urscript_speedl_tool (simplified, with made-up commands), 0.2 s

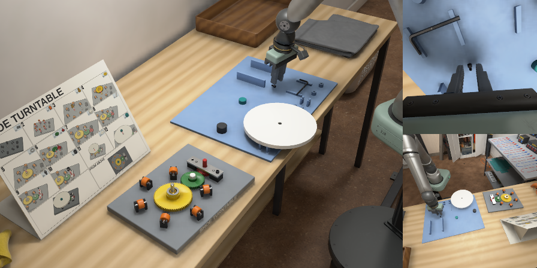R 246 954 1548, -7 99 8, -73 0 -68, 22. Base. Camera 1003, -1 61 79, 100 1 0

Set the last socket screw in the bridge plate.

speedl(in_tool([0.007, -0.003, 0.026, -0.03, 0.00, -0.34]), a=5)
rq_move(205)
set_base([0.000, 0.000, 0.00])
